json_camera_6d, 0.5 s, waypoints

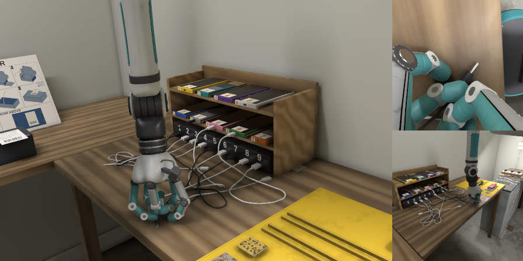R -76 193 833, 9 99 12, -90 3 43, 20, tips 0 -26 135, -21 7 91, 9 10 131, 14 1 116, 10 -10 116. Base. Camera 459, -7 -94 -34
{"arm": {"position": [-0.076, 0.193, 0.833], "rotation": [-0.422, 0.152, -0.894, -0.902, 0.031, 0.431], "gripper": 0.020, "thumb": [0.000, -0.026, 0.135], "index": [-0.021, 0.007, 0.091], "middle": [0.009, 0.010, 0.131], "ring": [0.014, 0.001, 0.116], "little": [0.010, -0.010, 0.116]}, "base": [0.000, 0.000, 0.000]}

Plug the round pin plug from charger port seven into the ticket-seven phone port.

{"arm": {"position": [-0.078, 0.195, 0.834], "rotation": [-0.420, 0.151, -0.895, -0.903, 0.027, 0.428], "gripper": 0.000, "thumb": [0.000, -0.015, 0.131], "index": [-0.020, 0.007, 0.094], "middle": [0.005, 0.007, 0.126], "ring": [0.013, -0.004, 0.111], "little": [0.013, -0.005, 0.111]}, "base": [0.000, 0.000, 0.000]}
